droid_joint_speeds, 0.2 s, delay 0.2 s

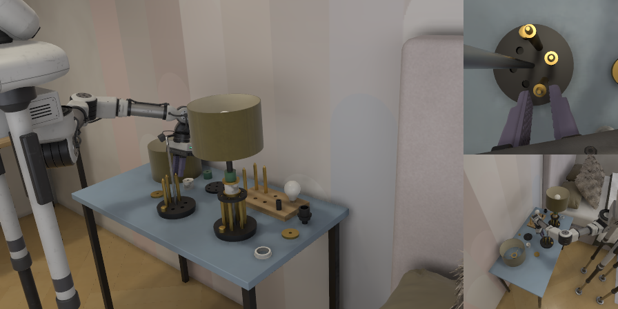R joints -54 95 104 90 -107 -90 -36, 718 94 137, -31 -2 -95, -5 100 -1, 21. Torso joints 668. Base. Camera -259 -1215 802, 65 67 -35, 69 -72 -8

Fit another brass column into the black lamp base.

[0.34, -0.07, -0.07, -0.55, -0.18, -0.03, -0.48, 0.73, 0.000, 0.000, 0.000, 0.00]
